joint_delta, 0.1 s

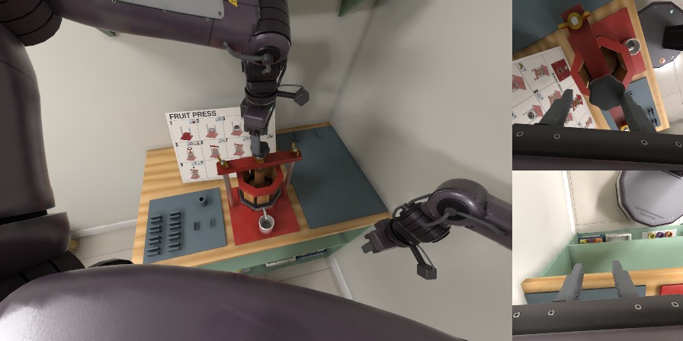R joints 64 76 -86 123 -75 -17 110, 338 -302 129, 0 0 -100, -41 91 0, 40. L joints 127 18 -121 96 -69 34 68, 493 73 350, 0 0 -100, -99 10 0, 68. Torso joints 828. Base. Head 11 54. Camera 127 10 729, 57 12 -81, 19 -98 0

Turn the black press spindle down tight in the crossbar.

R501497500499497500503500 L495510478479501498463501 B500500500
